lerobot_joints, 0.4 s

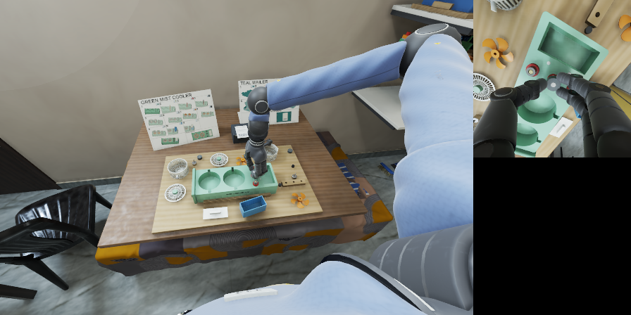R joints 101 48 -118 121 -69 -5 -33, 622 -269 925, 0 0 -100, -97 -24 0, 16, tips 0 -20 176, 15 18 178, -15 19 177. Torso joints 777. Base. Head -18 47. Camera 132 -31 1593, 65 -20 -73, -30 -95 0
{"j1.pos": 100.9, "j2.pos": 48.2, "j3.pos": -118.3, "j4.pos": 121.2, "j5.pos": -69.2, "j6.pos": -4.6, "j7.pos": -33.2, "grip.pos": 11, "thumb_x.pos": 0.0, "thumb_y.pos": -20.4, "thumb_z.pos": 175.7, "index_x.pos": 15.2, "index_y.pos": 17.5, "index_z.pos": 177.7, "middle_x.pos": -15.2, "middle_y.pos": 18.6, "middle_z.pos": 177.3, "t1.pos": 777.3, "forward.pos": 0.0, "left.pos": 0.0, "turn_left.pos": 0.0, "pan.pos": -17.6, "tilt.pos": 46.7}

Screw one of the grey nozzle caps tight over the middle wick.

{"j1.pos": 98.7, "j2.pos": 48.9, "j3.pos": -115.4, "j4.pos": 121.2, "j5.pos": -71.2, "j6.pos": -5.1, "j7.pos": 12.0, "grip.pos": 1, "thumb_x.pos": 0.0, "thumb_y.pos": -10.1, "thumb_z.pos": 172.0, "index_x.pos": 15.2, "index_y.pos": 9.3, "index_z.pos": 175.0, "middle_x.pos": -15.2, "middle_y.pos": 11.4, "middle_z.pos": 175.1, "t1.pos": 776.9, "forward.pos": 0.0, "left.pos": 0.1, "turn_left.pos": 0.0, "pan.pos": -17.6, "tilt.pos": 46.7}
